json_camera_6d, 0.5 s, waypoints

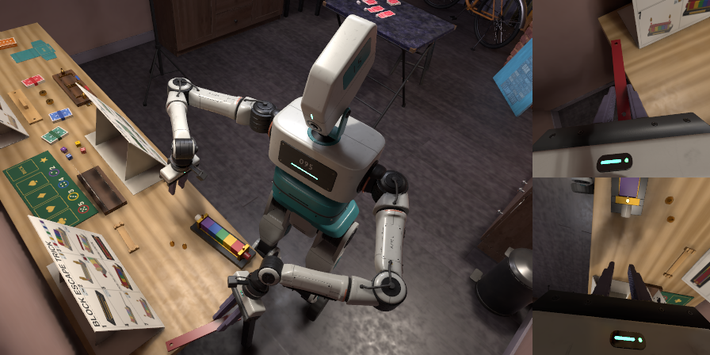R -321 37 1329, -28 48 83, -66 54 -53, 32. L -136 426 1094, -57 70 43, -42 -70 58, 27. Base. Camera 1192, 8 -65 -76
{"right": {"position": [-0.321, 0.037, 1.329], "rotation": [0.700, 0.695, -0.161, -0.656, 0.538, -0.529], "gripper": 0.032}, "left": {"position": [-0.136, 0.426, 1.094], "rotation": [-0.706, -0.152, -0.692, -0.416, -0.702, 0.578], "gripper": 0.027}, "base": [0.000, 0.000, 0.000]}

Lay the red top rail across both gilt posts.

{"right": {"position": [-0.321, 0.036, 1.329], "rotation": [0.700, 0.696, -0.160, -0.656, 0.538, -0.530], "gripper": 0.032}, "left": {"position": [-0.050, 0.358, 1.134], "rotation": [-0.803, -0.390, -0.451, 0.009, -0.764, 0.646], "gripper": 0.000}, "base": [0.000, 0.000, 0.000]}
